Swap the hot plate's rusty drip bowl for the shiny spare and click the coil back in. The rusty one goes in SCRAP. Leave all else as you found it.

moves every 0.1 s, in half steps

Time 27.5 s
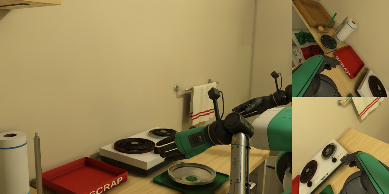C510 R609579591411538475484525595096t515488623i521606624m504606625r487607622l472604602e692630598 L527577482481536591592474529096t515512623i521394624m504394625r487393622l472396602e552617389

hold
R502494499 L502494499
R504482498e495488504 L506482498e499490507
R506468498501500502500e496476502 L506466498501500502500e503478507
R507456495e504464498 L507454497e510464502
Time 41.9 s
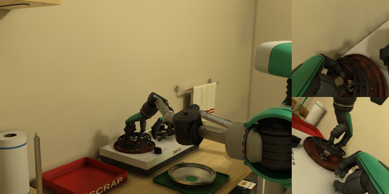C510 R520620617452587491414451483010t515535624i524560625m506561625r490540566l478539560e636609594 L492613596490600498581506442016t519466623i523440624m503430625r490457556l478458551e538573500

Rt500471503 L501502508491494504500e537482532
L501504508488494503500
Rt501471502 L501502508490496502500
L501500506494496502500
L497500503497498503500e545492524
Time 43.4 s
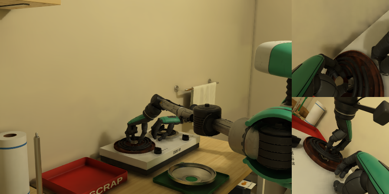C510 R520620617452587491414451483011t515535623i524560625m506561625r490540566l478539560e636609594 L493617597488599488584504446016t518466623i523440624m503430625r490457556l478458551e555570512

hold
hold
L498502501t501469485i498513495m502520492
Lt500489497i499505499m501507498e492502497
Lt500501500i500499500m499500500
Lt500501500i500498500m499499500
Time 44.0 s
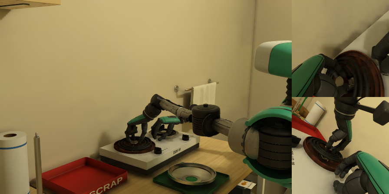C510 R520620617452587491414451483011t515535624i524560625m506561625r490540566l478539560e636609594 L493617597488599488584504446020t519468624i524438624m503428626r490457556l478458551e554570512

Lt500501500i500498500m500499500
Lt500501500i500498500m500499500
Lt498506499i499495500m501496499r500501501l500501501
Lt496509500i499493501m502496499r500503503
Lt495509500i499492501m503498499r500502506l501502505
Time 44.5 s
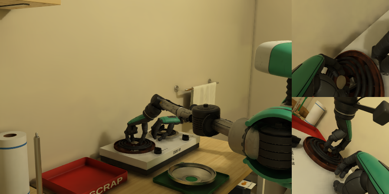C510 R520620617452587491414451483011t515535624i524560625m506561625r490540566l478539560e636609594 L493617597487598488584504446033t517475623i524430625m504424625r490459558l478459552e554570512

Lt497505501i499493501m502501500r500501504l501501504
Lt499501501i500496500m501503500r500500503
Li501501500m501504500r500500502l500500505
Li501503500m501504500r500500502
Li500503500r500500502
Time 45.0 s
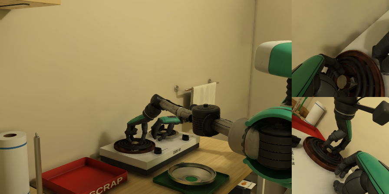C510 R520620617452587491414451483011t515535624i524560625m506561625r490540566l478539560e636609594 L493617597488598488584504446035t515478624i524428625m507427625r490460563l478461559e554570511

Lr500500502
Lm500502500r500500502
Lm500503500r500500502e487502495
L497498503504502498500
L496496500507504495500r500500501
L495496498508506494500m499502499
